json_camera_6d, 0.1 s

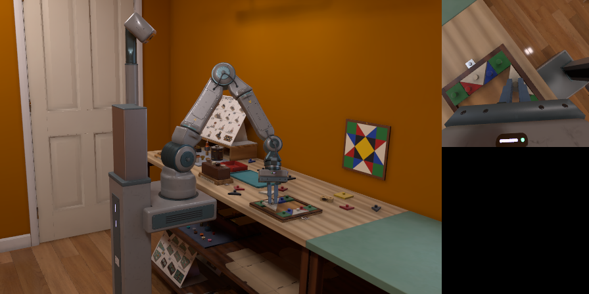R 205 212 1673, -2 98 -19, -100 -3 -2, 12. Base. Camera 604, 2 -98 -21
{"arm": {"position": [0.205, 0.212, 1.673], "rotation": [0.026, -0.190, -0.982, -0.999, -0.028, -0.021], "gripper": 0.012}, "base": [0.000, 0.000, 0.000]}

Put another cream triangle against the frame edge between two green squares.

{"arm": {"position": [0.205, 0.214, 1.673], "rotation": [0.027, -0.187, -0.982, -0.999, -0.028, -0.022], "gripper": 0.000}, "base": [0.000, 0.000, 0.000]}
